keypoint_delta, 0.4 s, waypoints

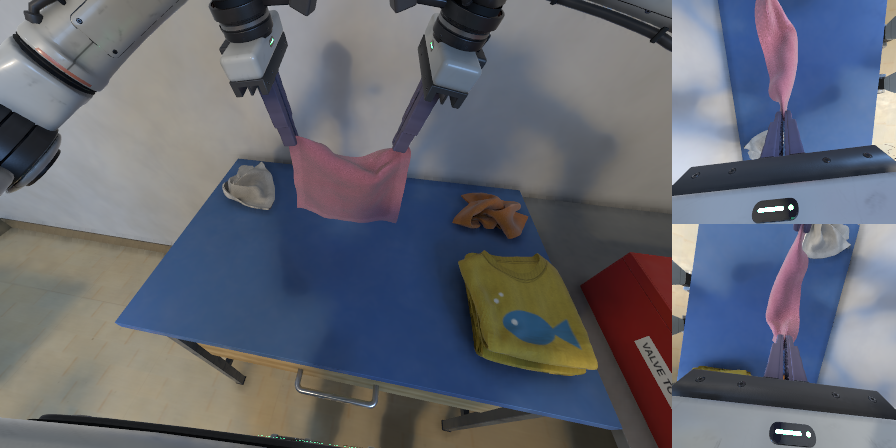R 115 244 407, -19 96 19, 10 -17 98, 4. L -85 245 429, 16 97 16, -10 17 -98, 4. Base. Head 6 49. Camera 1317, 0 75 66, 100 0 0

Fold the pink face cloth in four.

R497500501502499504501501495 L498500500500499504499501496 B500500452 E499500
